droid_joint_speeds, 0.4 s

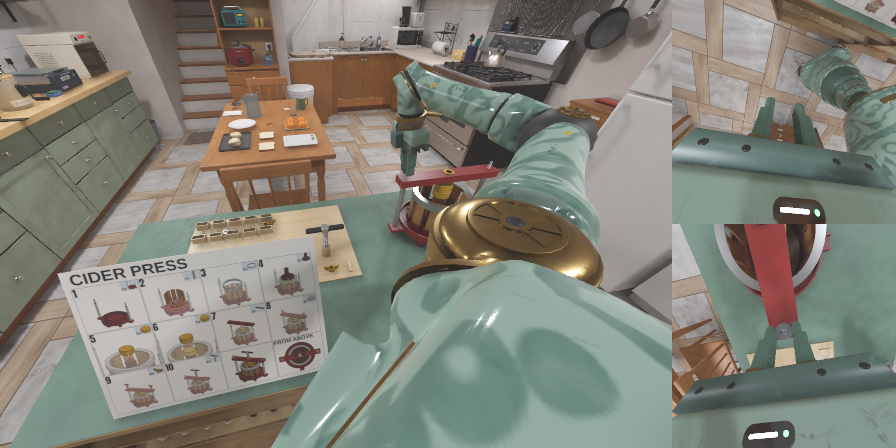R joints 89 104 -80 87 -139 123 -107, 247 -685 253, -11 -10 -99, -73 69 1, 23. L joints 122 59 -96 119 153 -122 61, 376 263 350, -1 0 -100, -66 -75 0, 26. Torso joints 395. Base. Head -58 42. Camera 92 -71 589, 40 -63 -67, -84 -54 0

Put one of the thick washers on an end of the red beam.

[0.01, 0.00, -0.08, 0.01, 0.07, -0.11, 0.08, 1.00, 0.00, 0.00, 0.00, 0.00, 0.00, 0.00, 0.00, 0.76, 0.000, 0.000, 0.000, 0.000, 0.00, 0.00]
